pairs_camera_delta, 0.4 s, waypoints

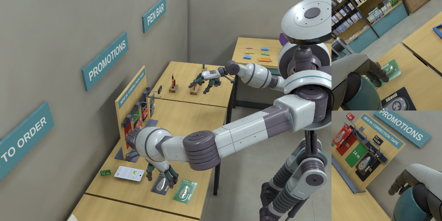R 210 -141 1996, -52 67 52, -84 -29 -46, 66, tips 22 -1 153, 21 116 155, 8 55 93. L -23 344 1513, 6 82 57, -93 -16 32, 97, tips 21 1 153, 34 -117 155, 9 -117 155. Base. Camera 1183, -4 -83 -56

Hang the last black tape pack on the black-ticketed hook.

R: position x=+1 y=+0 z=-1 rotation rx=+0.0 ry=-0.1 rz=+0.1 grip=-1 thumb thumb_x=+0 thumb_y=+0 thumb_z=+0 index index_x=+1 index_y=+0 index_z=+0 middle middle_x=+0 middle_y=+0 middle_z=+0 | L: position x=+0 y=+3 z=+1 rotation rx=-0.6 ry=-0.2 rz=+0.3 grip=+1 thumb thumb_x=+0 thumb_y=+0 thumb_z=+0 index index_x=+0 index_y=+0 index_z=+0 middle middle_x=+0 middle_y=+1 middle_z=+0 | base forward=+0 left=+0 turn_left=+0.0
